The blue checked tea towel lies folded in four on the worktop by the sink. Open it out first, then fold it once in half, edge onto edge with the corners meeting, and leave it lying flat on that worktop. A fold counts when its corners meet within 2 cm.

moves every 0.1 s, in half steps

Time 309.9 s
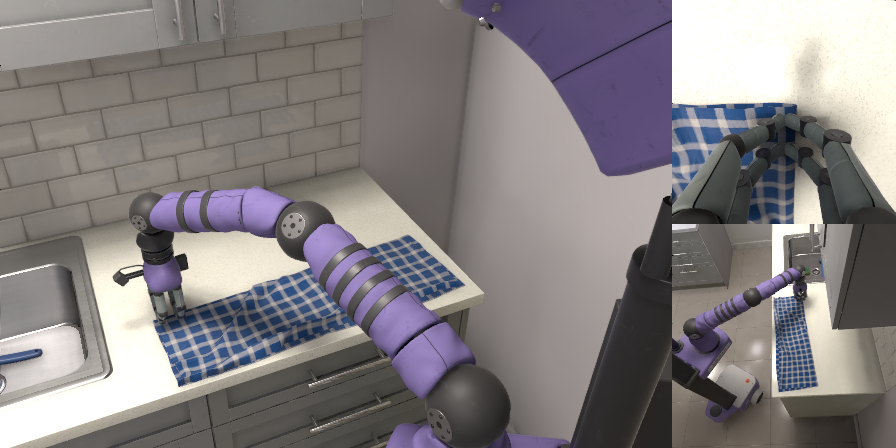C534 R410732510500600500454500589000t518495648i518508649m482507648r482494648e483655474

Rt500505498i500492497m500493497r500507497
Rt500512494i500483492m500484492r500516492
Rt500514493i500480490m500481490r500519490
R502494500t500506496i500489494m500490494r500510494
R502490500t500491498i500504497m500506498r500494498
R500490500t500481499i500515498m500517499r500483499
R500494500i500517500m500517500r500483500
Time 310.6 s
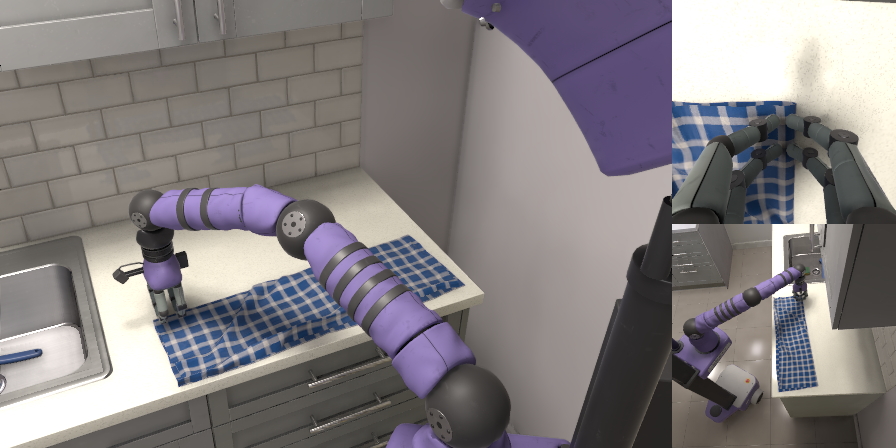C534 R410730510500600500454500589014t518484647i518514646m482514646r482486646e483654474

Rt500488500
Ri500506500m500506500
Ri500502500
R500502498
R500506498
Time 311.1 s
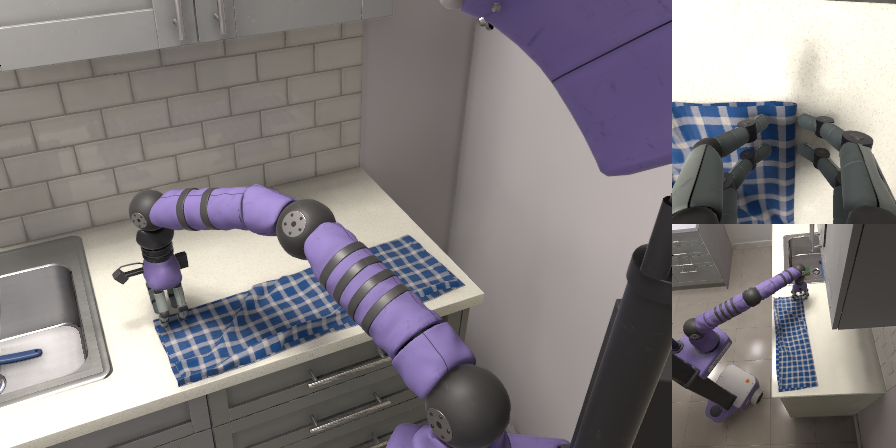C534 R410731510500600500454500589031t518476646i518523647m482523647r482477647e484654474

R500508500
R500510500
R502510500
R502506500
R500504500
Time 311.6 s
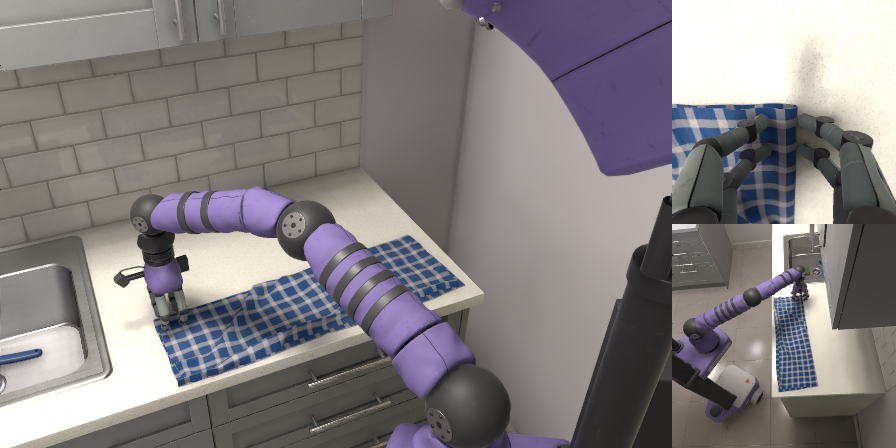C534 R410733510500600500454500589031t518476646i518523647m482523647r482477647e484655474

R500502500
Rr500499500
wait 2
R500502500
Rt500500501r500499500
R500504500
hold
Rt500502499i500496499m500497499r500503499
Rt500508498i500489497m500489497r500511497
Rt500513496i500482494m500482494r500518494
Rt500512496i500483494m500483494r500517494
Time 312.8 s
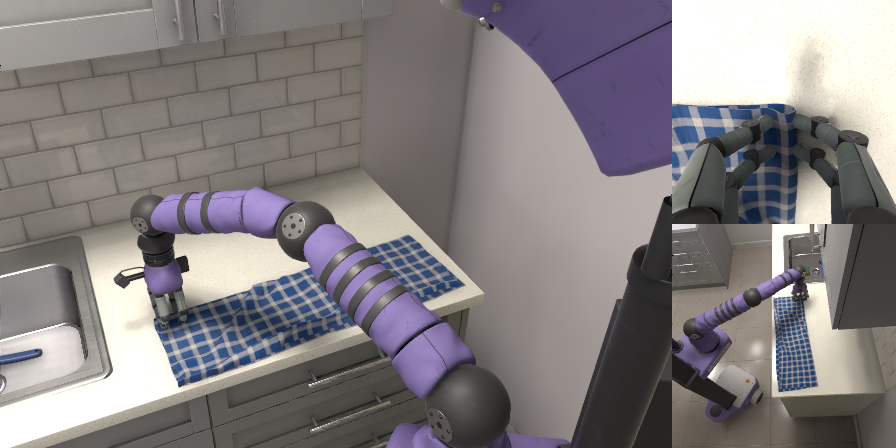C534 R410733510500600500454500589015t518483645i518515644m482514644r482486644e483655474

Rt500507498i500490497m500491497r500509497
R500502500t500501501i500499501m500499501r500501501
Rt500498502i500503503m500502502r500498502
Ri500504503m500503503r500497503
R500504500i500504502
Rt500498502m500503502r500497502
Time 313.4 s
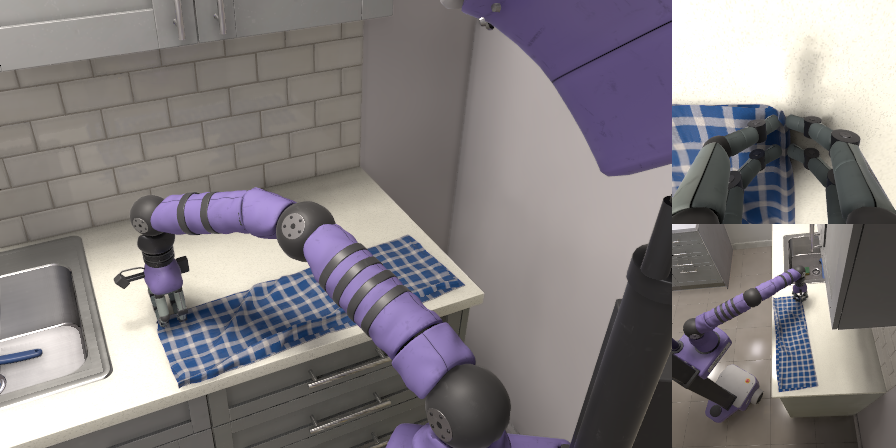C534 R410734510500600500454500589006t518489644i518511645m482511645r482489645e483655474

Rt500497502i500503501
Rm500502501
Rr500498501
Ri500501501
R500494500t500500501i500496499m500496499r500502500
R500486498t500505499i500489496m500489496r500509497
R500484496t500511496i500482492m500482492r500516493
